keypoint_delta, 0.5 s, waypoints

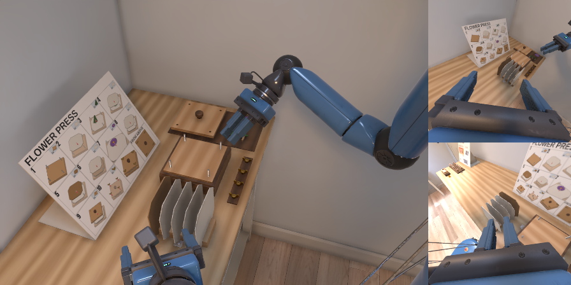R 37 690 743, -66 57 -48, -59 0 81, 20. L -100 598 363, -28 50 82, 94 0 33, 94. Base. Camera 1757, 0 69 72, 100 0 0

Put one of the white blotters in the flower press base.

R500499498499501501499501501 L500500498499500500499501500 B528418562
